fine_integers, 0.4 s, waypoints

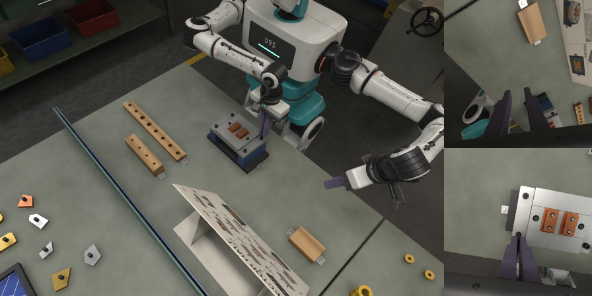R 298 148 129, 0 1 -100, 3 -100 -1, 6. L 339 449 208, 0 -42 -91, 94 -31 14, 26. Base. Camera 869 542 983, -39 -42 -82, -74 67 1
29759,14757,12862,-31358,-401,-34,554,33943,44874,20782,22664,15875,-3512,2596,0,0,0

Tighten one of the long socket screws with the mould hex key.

29768,14782,12587,-31367,-399,-20,0,33964,44866,20757,22664,15876,-3513,2595,-3,-11,-5
